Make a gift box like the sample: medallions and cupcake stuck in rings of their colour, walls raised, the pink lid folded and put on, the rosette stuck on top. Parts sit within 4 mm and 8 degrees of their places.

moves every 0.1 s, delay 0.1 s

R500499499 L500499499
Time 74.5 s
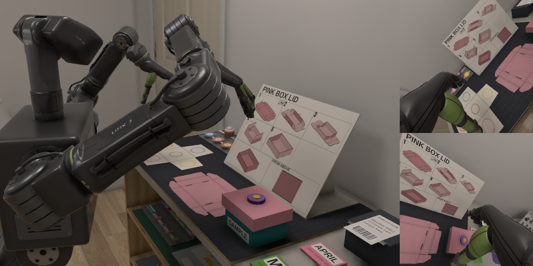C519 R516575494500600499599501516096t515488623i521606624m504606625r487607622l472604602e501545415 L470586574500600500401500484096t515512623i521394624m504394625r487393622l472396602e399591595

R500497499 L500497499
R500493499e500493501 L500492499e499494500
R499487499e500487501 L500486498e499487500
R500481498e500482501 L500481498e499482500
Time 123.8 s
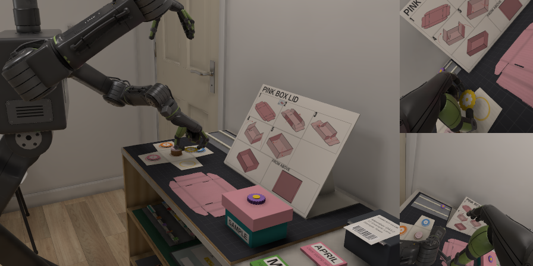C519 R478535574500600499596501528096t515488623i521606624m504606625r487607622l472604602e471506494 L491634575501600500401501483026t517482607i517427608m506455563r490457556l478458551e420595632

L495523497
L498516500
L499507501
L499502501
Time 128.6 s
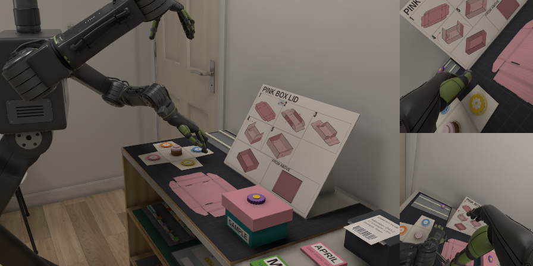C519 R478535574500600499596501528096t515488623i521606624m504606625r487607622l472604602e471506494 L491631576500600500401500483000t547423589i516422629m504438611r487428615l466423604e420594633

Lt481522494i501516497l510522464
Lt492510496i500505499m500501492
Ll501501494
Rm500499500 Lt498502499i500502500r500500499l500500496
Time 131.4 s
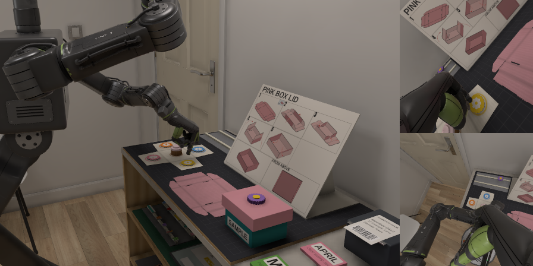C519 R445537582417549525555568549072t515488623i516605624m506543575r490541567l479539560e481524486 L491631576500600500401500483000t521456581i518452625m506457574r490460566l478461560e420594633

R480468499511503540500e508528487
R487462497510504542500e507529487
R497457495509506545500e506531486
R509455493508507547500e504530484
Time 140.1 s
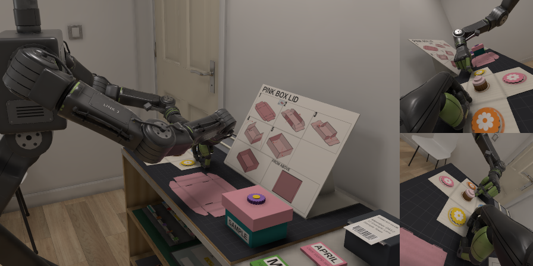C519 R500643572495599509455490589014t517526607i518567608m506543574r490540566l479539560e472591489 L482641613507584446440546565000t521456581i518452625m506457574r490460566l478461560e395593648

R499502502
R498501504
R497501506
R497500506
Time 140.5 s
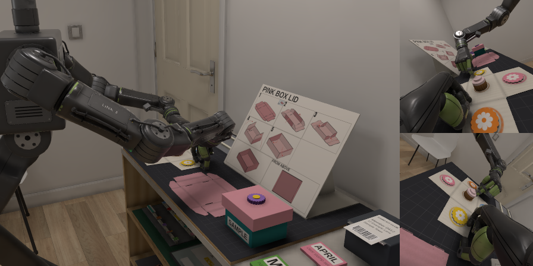C519 R500644573496599509455490589014t518526606i518567608m506543574r490540566l479539560e471591490 L481641613508584446440547565000t521456581i517452625m506457574r490460566l478461560e395593648

R497494505t499500500
R497488504
R497483505
R496480506t499502498
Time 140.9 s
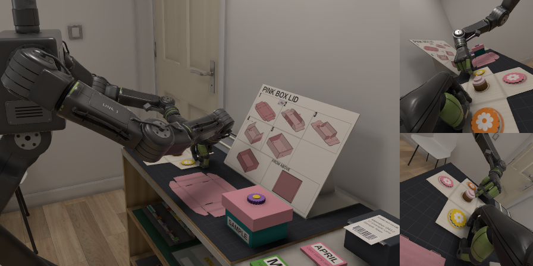C519 R499641575496600509455490589016t517524608i518568608m506543574r490540566l479539560e472590490 L482641613507584446440547565000t521456581i517453624m506457574r490460566l478461560e395593648

R495478509t499503498e506490502
R493478513502499501500
R491479517506499503500t499504498
R489483521509500505500
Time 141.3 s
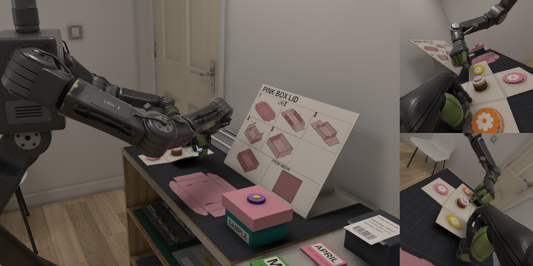C519 R498632578495599511455488588016t517524606i518568608m506543574r490540566l479539560e474587491 L482641613508584447440547565000t521456581i517453624m506457574r490460566l478461560e395593648

R487488525511500506500t499504499
R486493526511499506500t499503500
R486497526510499506500
R487500527510500506500t499498503
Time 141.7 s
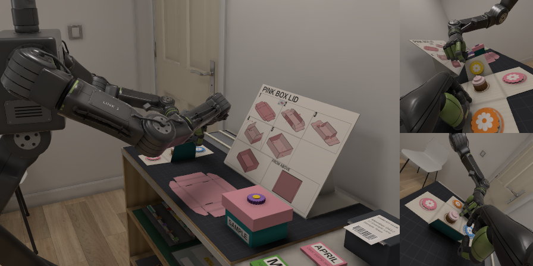C519 R492625588487596526456471585009t517531602i518568608m506543574r490540566l479539560e471589495 L481641613508584447440547565000t521456581i517452625m506457574r490460566l478461560e395593648

R487503526511500505500t500496504 L500508499501500501500
R490500520509500504500t500497503
R498498504503500501500t501497503
R505497489497500498500t501498501
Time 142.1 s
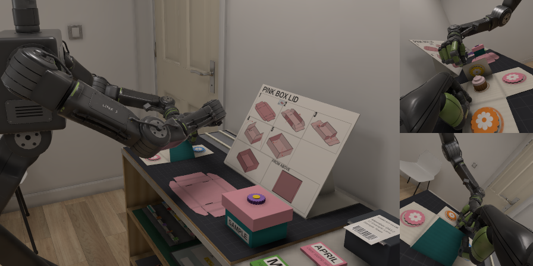C519 R487626598481591537458458581013t516527606i518568608m506543574r490540566l479539560e468592500 L481641613507584446440547565000t521456581i517452625m506457574r490460566l478461560e395593648

R510499478492500496500
R512502475490500495500t500500499
R512505475490500495500
R511506477490500496500e508491488
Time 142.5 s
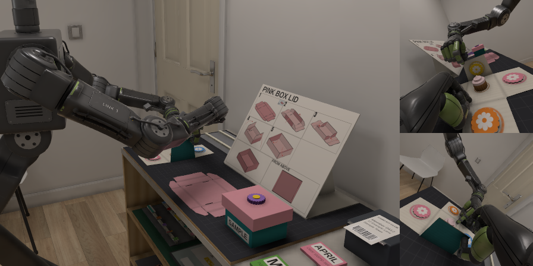C519 R492627589487596526456470585015t517526606i518568608m506543574r490540566l479539560e471590494 L482641613507584446440547565000t521456581i517452624m506457574r490460566l478461560e396593648

R509507482492500496500
R507505486494501497500
R503496490496502499500
R500488493499506500500
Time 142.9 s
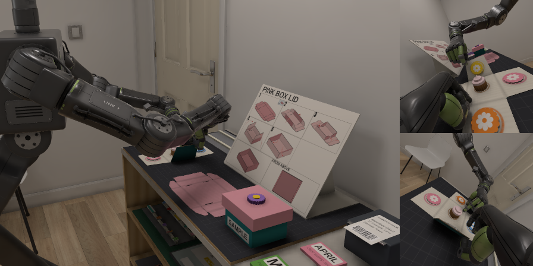C519 R495629581492598516456482588014t517526606i518568608m506543574r490540566l479539560e474588491 L482641613507584446440547565000t521456581i517452624m506457574r490460566l478461560e396593648

R493486495499513500500
R484490497499520500500
R473497502499526500500
R464504507498530501500
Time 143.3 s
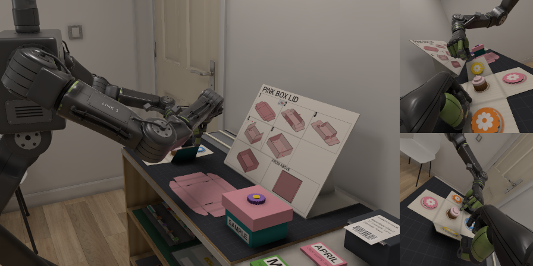C519 R491625580496599515477484596014t517526606i518568608m506543574r490540566l479539560e472591480 L482641613507584446440547565000t521456581i517452624m506457574r490460566l478461560e396593648

R460507510499532501500
R459508511499533501500
R460508511499534501500
R461508512499535501500 Li500499500
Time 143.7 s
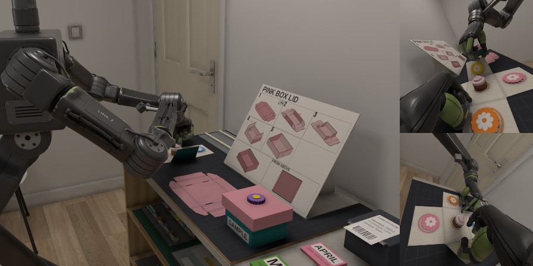C519 R474628584501599513524487596014t517526606i518568608m506543574r490540566l479539560e464601481 L482641613507584446440547565000t521456581i517452625m506457574r490460566l478461560e396593648

R460509512499535500500
R461509511498535500500
R463510510498533501500e461519542
R467512509498530501500e474507539 Li499499500
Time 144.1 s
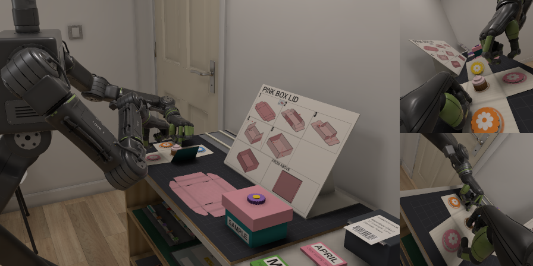C519 R456632589506599510568489572014t517526606i518568608m506543574r490540566l479539560e448613496 L482641613507584446440547565000t521456580i518453624m506457574r490460566l478461560e396593648

R476515507498524500500e487499531
R486516504499517499500e494497521
R494514501499509500500e499497511
R499510500499504500500e502497504 Li499498500
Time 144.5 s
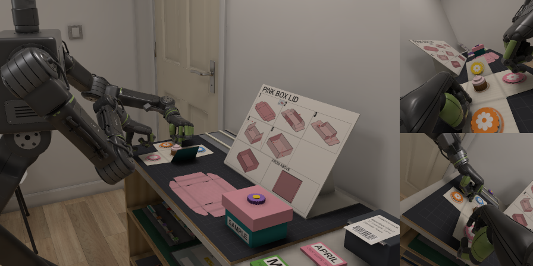C519 R447638591509599506587490548014t517526606i518568608m506543574r490540566l479539560e444613505 L482641613507584446440547565000t521456580i517453624m506457574r490460566l478461560e396593648

Re502498502
Li499498500
Li499497500
hold
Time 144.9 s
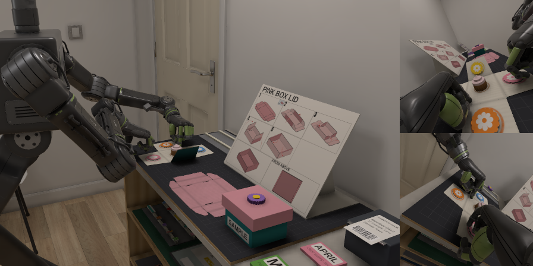C519 R447640591509600504588490546014t517526606i518568608m506543574r490540566l479539560e445612506 L482641613507584446440547565000t521456580i517453624m506457574r490460566l478461560e396593648

Li499496501
hold
R501500500 Li499495501
R501501500 Li498494501
hold
R501500499 Li498493501
hold
Li498493501
R501502499 Li498492501
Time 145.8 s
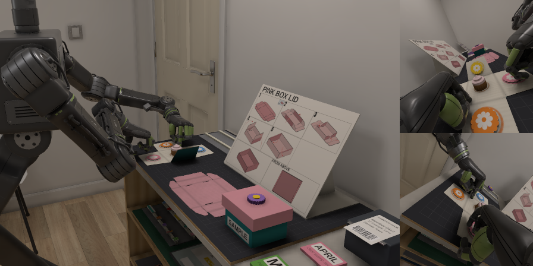C519 R447641591509600504588490546014t517526606i518568608m506543574r490540566l479539560e445612506 L481641613507584446440547565000t521456580i517452625m506457574r490460566l478461560e396593648

R501507498e504498498
R501510498e507496498
R502508499e506496499 Li498492501
R503505500e504497501 Li498492501
